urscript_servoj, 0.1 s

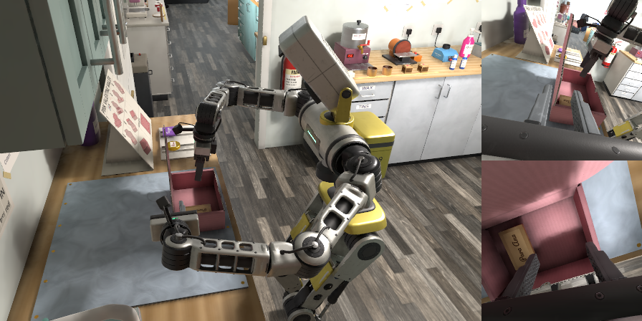R joints 93 25 -80 97 -96 99 -103, 467 -71 113, 18 -2 -98, -11 -99 0, 70. L joints 74 45 -60 58 -33 83 -79, 554 189 183, 1 -98 -21, -100 -1 0, 30. Torso joints 391. Base. Camera 537 994 842, -16 -82 -55, -98 19 1
servoj([1.6174, 0.4399, -1.3878, 1.7007, -1.6811, 1.7275, -1.7948]) # right
rq_move(93) # right
servoj([1.2837, 0.7781, -1.0531, 1.0147, -0.5724, 1.4437, -1.3863]) # left
rq_move(186) # left
set_torso([0.391])
set_base([0.000, 0.000, 0.0000])

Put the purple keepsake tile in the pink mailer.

servoj([1.6055, 0.6307, -1.3717, 1.8070, -1.6659, 1.7425, -1.8065]) # right
set_base([0.000, 0.000, -0.0002])
